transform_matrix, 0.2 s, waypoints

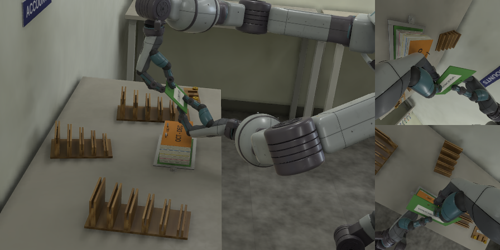R 793 -56 227, -68 1 -74, 74 1 -68, 0, tips 20 48 152, 33 64 154, 11 66 154. L 739 -57 176, 61 -60 52, -62 4 78, 0, tips 21 -47 152, 30 -63 153, 6 -66 154. Base. Camera 710 1671 907, 1 -91 -42, -100 -5 8
right matrix: 0.002 0.737 -0.676 0.793 1.000 0.006 0.009 -0.056 0.011 -0.676 -0.737 0.227; gripper: 0.000; thumb: 0.020 0.048 0.152; index: 0.033 0.064 0.154; middle: 0.011 0.066 0.154
left matrix: 0.492 -0.622 0.610 0.739 0.799 0.045 -0.599 -0.057 0.345 0.782 0.519 0.176; gripper: 0.000; thumb: 0.021 -0.047 0.152; index: 0.030 -0.063 0.153; middle: 0.006 -0.066 0.154
base: 0.000 0.000 0.000

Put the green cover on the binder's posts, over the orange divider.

right matrix: 0.010 0.741 -0.672 0.793 1.000 -0.005 0.010 -0.056 0.004 -0.672 -0.741 0.228; thumb: 0.020 0.047 0.152; index: 0.033 0.065 0.154; middle: 0.011 0.067 0.154
left matrix: 0.489 -0.627 0.606 0.739 0.798 0.041 -0.602 -0.057 0.353 0.778 0.521 0.176; thumb: 0.026 -0.079 0.137; index: 0.028 -0.042 0.143; middle: 0.007 -0.054 0.148
